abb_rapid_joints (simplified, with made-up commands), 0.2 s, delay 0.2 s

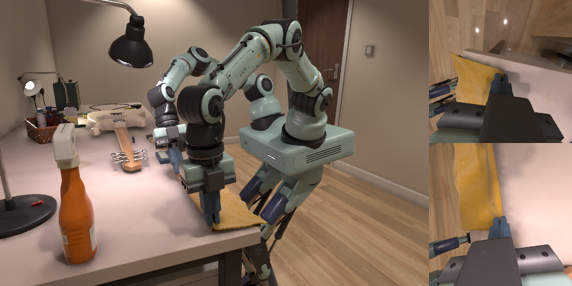R joints -16 59 27 72 -23 46 -49, 393 198 35, -8 49 -87, 100 2 -9, 3. L joints 18 38 -15 66 -6 64 63, 392 462 30, -8 0 -100, 100 1 -8, 4. Torso joints 259. Camera 559 919 320, -34 -90 -27, -93 36 0
T_ROB_R: MoveAbsJ [-15.5,59.4,27.0,71.7,-22.7,46.2,-49.1], v10, fine, tool0;
T_ROB_R: g_MoveTo 3.2;
T_ROB_L: MoveAbsJ [18.0,37.6,-15.5,65.9,-6.1,63.6,62.6], v10, fine, tool0;
T_ROB_L: g_MoveTo 3.7;
Set_torso [259.4];

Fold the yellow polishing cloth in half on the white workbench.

T_ROB_R: MoveAbsJ [-16.9,69.4,27.6,49.9,-22.1,57.2,-55.4], v500, fine, tool0;
T_ROB_R: g_MoveTo 20.2;
T_ROB_L: MoveAbsJ [19.3,51.5,-14.4,40.6,-4.3,75.7,63.3], v600, fine, tool0;
T_ROB_L: g_MoveTo 19.7;
